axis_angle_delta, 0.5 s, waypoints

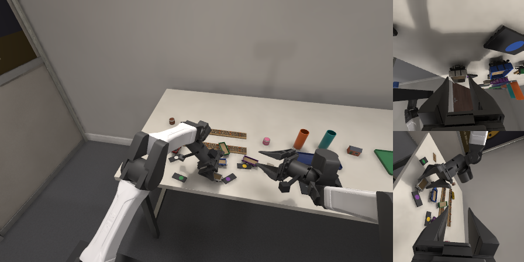R 525 -67 192, 50 84 -19, 42 -4 91, 44. L 535 91 29, -8 -70 -71, 99 -14 2, 44. Camera 35 23 714, 72 20 -66, 27 -96 0

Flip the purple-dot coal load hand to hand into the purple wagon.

right position: 0.0 0.0 0.0; rotation: -0.17 0.98 -0.13 0.1
left position: -0.1 0.0 2.3; rotation: -0.07 -0.65 -0.76 0.3
